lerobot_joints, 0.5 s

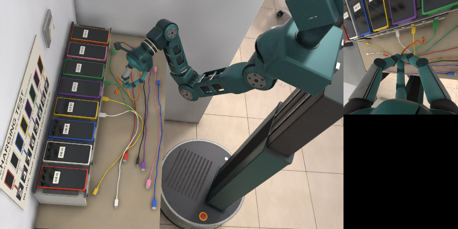R joints 7 27 123 69 -103 150, 483 115 199, 16 44 -88, -29 -83 -47, 0, tips 0 -7 154, 8 5 154, -7 4 154. Torso joints 663. Base. Camera 205 733 1228, 7 -49 -87, -89 -41 17
{"j1.pos": 7.5, "j2.pos": 27.4, "j3.pos": 122.6, "j4.pos": 68.6, "j5.pos": -103.3, "j6.pos": 149.8, "grip.pos": 0, "thumb_x.pos": 0.0, "thumb_y.pos": -7.4, "thumb_z.pos": 154.4, "index_x.pos": 7.9, "index_y.pos": 4.5, "index_z.pos": 154.1, "middle_x.pos": -6.7, "middle_y.pos": 3.9, "middle_z.pos": 154.4, "t1.pos": 663.2, "forward.pos": 0.0, "left.pos": 0.0, "turn_left.pos": 0.0}

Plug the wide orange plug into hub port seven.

{"j1.pos": 11.9, "j2.pos": 31.9, "j3.pos": 124.0, "j4.pos": 74.1, "j5.pos": -100.0, "j6.pos": 155.9, "grip.pos": 0, "thumb_x.pos": 0.0, "thumb_y.pos": 4.5, "thumb_z.pos": 148.5, "index_x.pos": -4.4, "index_y.pos": -3.0, "index_z.pos": 146.7, "middle_x.pos": 5.8, "middle_y.pos": -3.8, "middle_z.pos": 146.3, "t1.pos": 663.2, "forward.pos": -0.1, "left.pos": 0.0, "turn_left.pos": 0.0}
